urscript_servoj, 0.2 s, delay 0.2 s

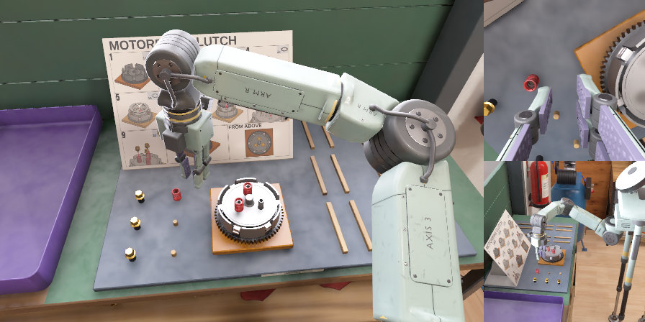R joints 22 111 -77 94 -68 101 106, 664 236 109, -1 0 -100, -50 -87 1, 24. Torso joints 580. Camera 225 178 590, 69 -7 -72, -9 -100 0
servoj([0.3906, 1.9307, -1.3400, 1.6336, -1.1845, 1.7689, 1.8473])
rq_move(204)
set_torso([0.580])

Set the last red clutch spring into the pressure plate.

servoj([0.2689, 1.8967, -1.4247, 1.5582, -1.2438, 1.7119, 1.8616])
